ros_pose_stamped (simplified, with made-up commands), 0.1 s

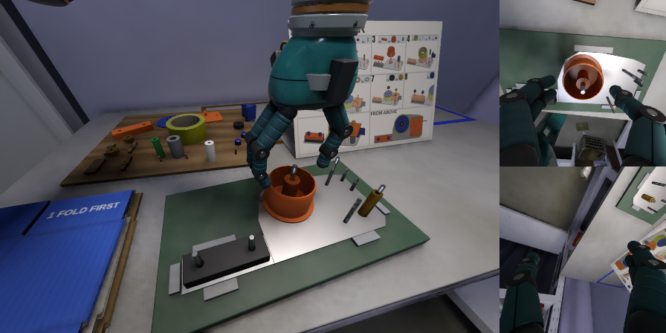R 344 -250 275, 32 -12 -94, 35 94 0, 126, tips 0 -75 146, 12 74 147, -12 74 147. L 375 69 102, 0 -1 -100, 71 -70 1, 80, tips 0 49 145, 12 -48 147, -12 -48 147. Base. Head 28 40. Camera 183 40 254, 68 36 -64, 47 -88 0
right_pose: {position: {x: 0.3436, y: -0.2501, z: 0.2750}, orientation: {x: 0.175, y: 0.969, z: -0.033, w: 0.169}}
right_gripper: {position: 0.1261}
right_thumb: {thumb_x: 0.0000, thumb_y: -0.0749, thumb_z: 0.1456}
right_index: {index_x: 0.0115, index_y: 0.0736, index_z: 0.1467}
right_middle: {middle_x: -0.0115, middle_y: 0.0736, middle_z: 0.1467}
left_pose: {position: {x: 0.3749, y: 0.0692, z: 0.1024}, orientation: {x: 0.923, y: 0.385, z: 0.000, w: 0.003}}
left_gripper: {position: 0.0804}
left_thumb: {thumb_x: 0.0000, thumb_y: 0.0495, thumb_z: 0.1455}
left_index: {index_x: 0.0115, index_y: -0.0478, index_z: 0.1466}
left_middle: {middle_x: -0.0115, middle_y: -0.0483, middle_z: 0.1470}
base: {forward: 0.0000, left: 0.0000, turn_left: 0.000}
head: {pan: 0.487, tilt: 0.697}

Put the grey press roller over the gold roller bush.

left_pose: {position: {x: 0.3749, y: 0.0692, z: 0.1263}, orientation: {x: 0.923, y: 0.385, z: 0.000, w: 0.003}}
left_gripper: {position: 0.0807}
left_thumb: {thumb_x: 0.0000, thumb_y: 0.0493, thumb_z: 0.1454}
left_index: {index_x: 0.0115, index_y: -0.0481, index_z: 0.1466}
left_middle: {middle_x: -0.0115, middle_y: -0.0490, middle_z: 0.1469}
head: {pan: 0.487, tilt: 0.696}
